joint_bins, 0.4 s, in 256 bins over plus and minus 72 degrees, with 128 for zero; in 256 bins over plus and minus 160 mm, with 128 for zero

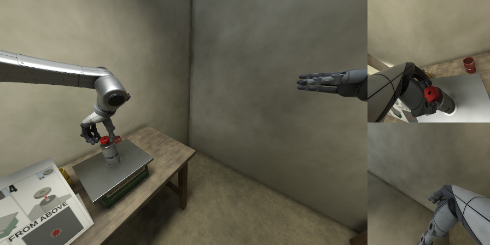R joints 21 66 45 117 -105 80 -79, 507 -415 1229, 67 73 -11, 72 -68 -13, 104, tips 9 -10 133, 25 112 135, 7 113 135, -11 113 131. L joints 120 63 -114 98 -88 96 -53, 584 292 986, 0 0 -100, -19 -98 0, 45, tips 14 -20 134, 25 -81 135, 7 -82 136, -11 -82 131. Torso joints 578. Base. Camera 145 -9 1302, 87 -7 -50, -8 -100 0

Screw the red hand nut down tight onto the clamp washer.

128 128 128 128 128 128 128 255 128 128 128 128 128 128 128 128 128 128 128 128 119 117 123 95 165 150 184 112 128 128 128 128 128 128 128 128 128 128 128 128 128 128 128 128
